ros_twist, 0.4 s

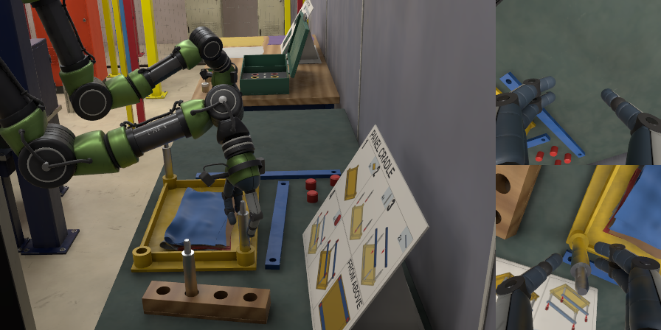R 581 -155 106, -2 1 -100, -50 86 2, 42, tips 0 -30 145, 12 29 147, -12 29 147. L 490 456 132, 0 0 -100, 56 83 -1, 60, tips 0 39 145, 12 -38 146, -12 -38 147. Base. Camera 671 -1145 668, -7 91 -40, 100 6 -4

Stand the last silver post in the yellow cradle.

right_twist: {linear: {x: -0.001, y: 0.000, z: 0.113}, angular: {x: 0.00, y: 0.00, z: 0.00}}
right_gripper: {position: 0.042}
right_thumb: {thumb_x: 0.000, thumb_y: 0.000, thumb_z: 0.000}
right_index: {index_x: 0.000, index_y: 0.000, index_z: 0.000}
right_middle: {middle_x: 0.000, middle_y: 0.000, middle_z: 0.000}
left_twist: {linear: {x: 0.000, y: 0.000, z: 0.000}, angular: {x: 0.00, y: 0.00, z: 0.00}}
left_gripper: {position: 0.061}
left_thumb: {thumb_x: 0.000, thumb_y: 0.000, thumb_z: 0.000}
left_index: {index_x: 0.000, index_y: 0.000, index_z: 0.000}
left_middle: {middle_x: 0.000, middle_y: 0.000, middle_z: 0.000}
cmd_vel: {linear: {x: 0.000, y: 0.000}, angular: {z: 0.000}}
